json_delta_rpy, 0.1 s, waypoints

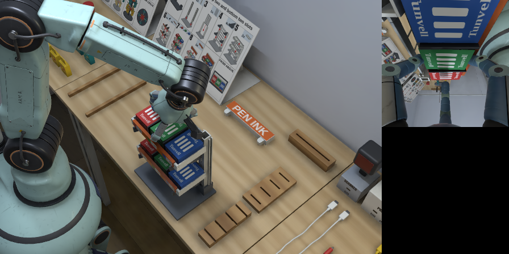R 276 -148 1143, -1 44 -90, -87 44 22, 76, tips 0 -50 147, 43 29 147, -31 18 145. Base. Camera -137 -778 2062, 38 48 -79, 77 -63 -1

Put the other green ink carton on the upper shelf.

{"arm": {"position": {"x": -0.9, "y": 0.0, "z": 0.0}, "rotation": {"roll": 0.3, "pitch": -0.2, "yaw": 0.5}, "grip": 0.43, "thumb": {"thumb_x": 0.0, "thumb_y": 3.1, "thumb_z": 0.0}, "index": {"index_x": -2.9, "index_y": -3.1, "index_z": 0.0}, "middle": {"middle_x": 3.7, "middle_y": -2.4, "middle_z": -0.8}}, "base": {"forward": 0.4, "left": -0.3, "turn_left": 0.0}}
